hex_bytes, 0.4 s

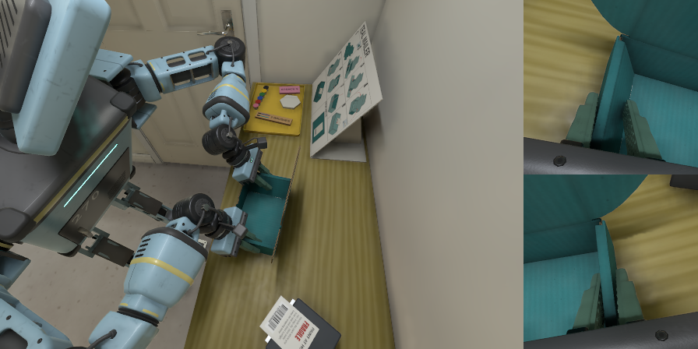R -51 628 188, 60 79 -13, -21 0 -98, 13. L -12 620 384, 60 78 -16, -22 -3 -97, 29. Base. Camera 668, -5 83 55, 100 5 0

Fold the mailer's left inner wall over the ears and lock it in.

800800800800800800E407D47AD8268357FB807DB4800800800
